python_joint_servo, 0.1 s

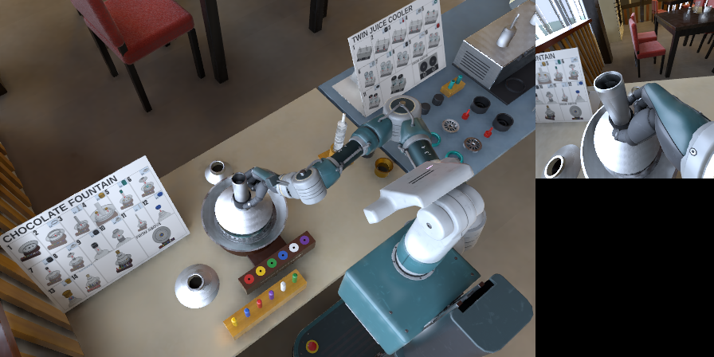R joints 79 30 -93 125 24 -71 136, 490 114 189, 18 68 -71, 97 -26 0, 30, tips 16 15 124, 15 75 125, 7 45 63, -11 42 56, -22 41 51. Torso joints 608. Base. Camera -21 362 1222, 43 -28 -86, -59 -81 -3
arm.servo_j([1.381, 0.532, -1.620, 2.185, 0.414, -1.231, 2.382])
arm.gripper.move(0.030)
arm.move_thumb(0.016, 0.015, 0.124)
arm.move_index(0.015, 0.075, 0.125)
arm.move_middle(0.007, 0.045, 0.063)
arm.move_ring(-0.011, 0.042, 0.056)
arm.move_little(-0.022, 0.041, 0.051)
torso.move(0.608)
base.move(0.000, 0.000, 0.000)

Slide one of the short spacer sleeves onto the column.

arm.servo_j([1.379, 0.532, -1.619, 2.183, 0.414, -1.228, 2.381])
arm.gripper.move(0.012)
arm.move_thumb(0.016, 0.023, 0.123)
arm.move_index(0.016, 0.067, 0.124)
arm.move_ring(-0.011, 0.043, 0.056)
arm.move_little(-0.021, 0.040, 0.052)
